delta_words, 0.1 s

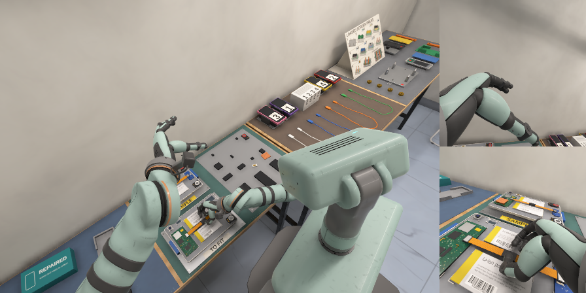R -134 906 444, -43 81 -40, -65 3 76, 8, tips 15 25 91, 15 54 92, 6 37 61. L -102 379 398, 54 37 75, 73 24 -64, 81, tips 13 10 103, 18 -89 104, 3 -89 105. Base. Camera 942, -5 73 68, 100 7 0

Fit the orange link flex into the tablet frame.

R near 1 close 5t500504500i501496500m500500501 L right 0 tipaway 0 B500500500
